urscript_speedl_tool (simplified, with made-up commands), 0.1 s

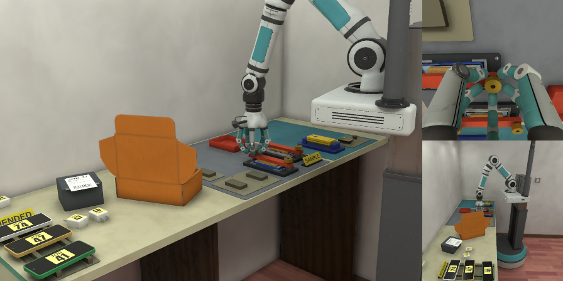R 143 545 1706, 0 100 0, 19 0 98, 36, tips 0 -26 146, 25 -8 146, 16 21 147, -15 21 146, -25 -8 146. Base. Camera 600, -1 28 96, 100 3 0

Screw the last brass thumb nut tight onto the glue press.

speedl(in_tool([0.000, 0.000, 0.000, 0.00, -0.01, -1.67]), a=5)
rq_move(216)
set_thumb([0.000, 0.037, 0.000])
set_index([-0.036, 0.011, 0.000])
set_middle([0.000, 0.000, 0.000])
set_ring([0.021, -0.029, 0.000])
set_little([0.000, 0.000, 0.000])
set_base([0.000, 0.000, 0.00])
